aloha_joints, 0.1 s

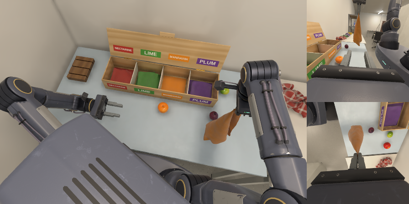R joints -8 -3 0 97 -30 90 99, 353 -310 388, 0 -18 -98, 100 -1 0, 2. L joints 46 43 10 114 45 81 22, 342 171 190, 0 -100 0, -100 0 0, 40. Torso joints 566. Base. Camera 37 -58 1003, 42 8 -90, 19 -98 0
[0.794, 0.745, 0.166, 1.986, 0.779, 1.420, 0.392, 0.37, -0.139, -0.051, 0.001, 1.693, -0.521, 1.577, 1.734, 0.02, 0.566, 0.000, 0.000, 0.000]

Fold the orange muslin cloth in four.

[0.794, 0.745, 0.166, 1.986, 0.779, 1.420, 0.392, 0.37, -0.169, -0.033, 0.036, 1.701, -0.511, 1.584, 1.802, 0.00, 0.567, 0.000, 0.000, 0.000]
